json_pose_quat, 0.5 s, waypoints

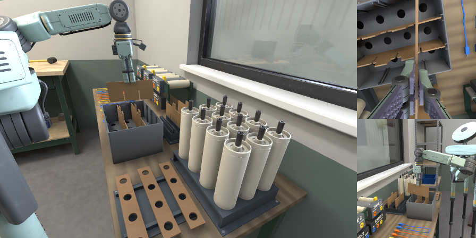R 660 -46 229, 3 -6 -100, 90 43 1, 2. Base. Camera -2 -407 403, 88 18 -44, 22 -97 5
{"arm": {"position": [0.660, -0.046, 0.229], "rotation": [0.029, 0.534, 0.845, -0.015], "gripper": 0.002}, "base": [0.000, 0.000, 0.000]}

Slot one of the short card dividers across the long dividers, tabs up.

{"arm": {"position": [0.650, -0.018, 0.229], "rotation": [0.036, 0.430, 0.902, -0.016], "gripper": 0.000}}
